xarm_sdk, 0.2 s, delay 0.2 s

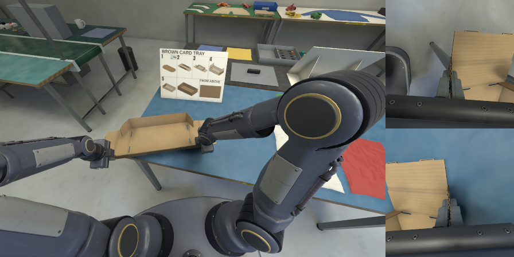R 399 -105 35, 32 1 -95, -95 -5 -32, 3. L 385 325 35, 32 1 -95, 95 0 32, 3. Base. Camera 47 -9 625, 62 -8 -78, -13 -99 0
right.set_servo_cartesian([399.1, -104.8, 35.5, -161.4, -0.5, -87.1])
right.set_gripper_position(19)
left.set_servo_cartesian([385.1, 325.4, 35.2, 161.5, -0.4, 90.4])
left.set_gripper_position(19)
base.move(0.0, 0.0, 0.0)

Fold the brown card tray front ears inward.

right.set_servo_cartesian([412.5, -102.8, 39.5, -161.9, -4.8, -73.6])
right.set_gripper_position(33)
left.set_servo_cartesian([397.8, 324.0, 38.9, 162.3, -4.9, 77.1])
left.set_gripper_position(33)
